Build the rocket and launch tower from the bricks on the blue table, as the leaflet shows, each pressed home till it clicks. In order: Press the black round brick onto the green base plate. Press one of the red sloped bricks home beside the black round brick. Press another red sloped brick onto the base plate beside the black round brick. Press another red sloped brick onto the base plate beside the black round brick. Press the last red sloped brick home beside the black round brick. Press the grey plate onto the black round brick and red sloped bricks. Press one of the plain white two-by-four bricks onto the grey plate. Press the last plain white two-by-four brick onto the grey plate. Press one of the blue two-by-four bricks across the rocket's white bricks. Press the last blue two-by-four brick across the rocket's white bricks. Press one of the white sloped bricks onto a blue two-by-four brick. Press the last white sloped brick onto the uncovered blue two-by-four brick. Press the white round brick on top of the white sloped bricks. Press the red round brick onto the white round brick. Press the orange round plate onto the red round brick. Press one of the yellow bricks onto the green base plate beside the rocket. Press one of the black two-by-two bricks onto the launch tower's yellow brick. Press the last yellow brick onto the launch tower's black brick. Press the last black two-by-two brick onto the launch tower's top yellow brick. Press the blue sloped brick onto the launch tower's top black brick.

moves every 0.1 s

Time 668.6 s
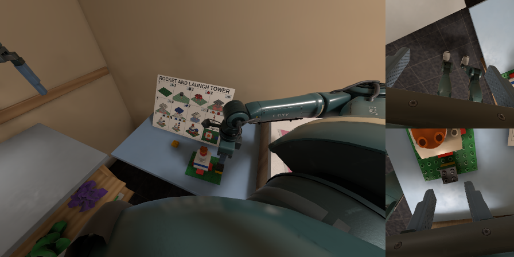C546 R530609322501600501531499595042e604545317 L390545319499600500587500550110e389511247 E470546

R481449514500501500500
R470460521499503499508
R459484528499504499500e457503535
R453506532500504500503
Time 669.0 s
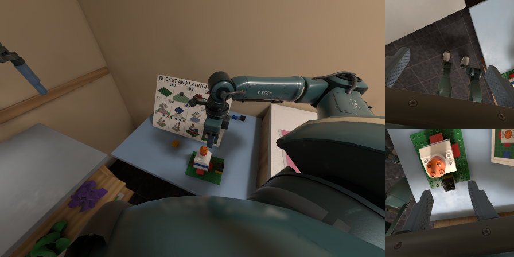C546 R517596331501600500534500594054e593544327 L390545319499600500586501550110e389511246 E470546

R453522532500504500500
R454529531500504501500
R454533531501503501500
R455534530501503501500
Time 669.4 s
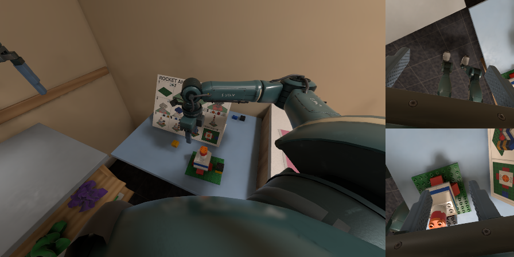C546 R500606342501600499539500592054e574550336 L390545319499600500586501550110e389511246 E470546

R456536530501504501500
R458537529501504501500
R463538525501503500500
R470537520501502500500
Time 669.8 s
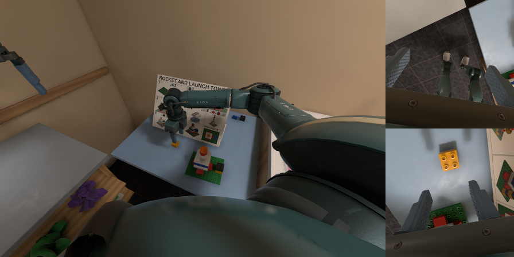C546 R482622354501600499544500590054e556558339 L390545319499600500587501550110e389511246 E470546

R481532513
R490525507501501501500
R497515503
hold
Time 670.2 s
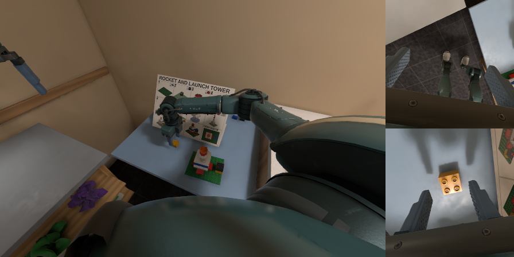C546 R478630357500600500545500590054e549562338 L390545319499600500587501550110e389511246 E470546

R500501501
hold
R500502500
R501511500500499500500
R501521500500498500490
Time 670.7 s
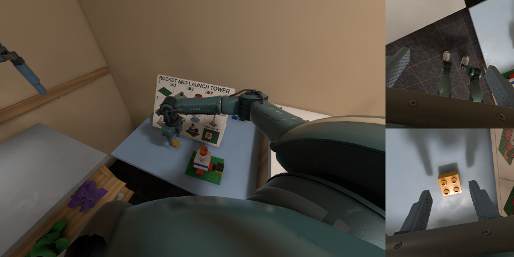C546 R478632357500600500544500590054e549563338 L390545319499600500586500550110e389511247 E470546

R500521500
R500513500
R500506500
hold
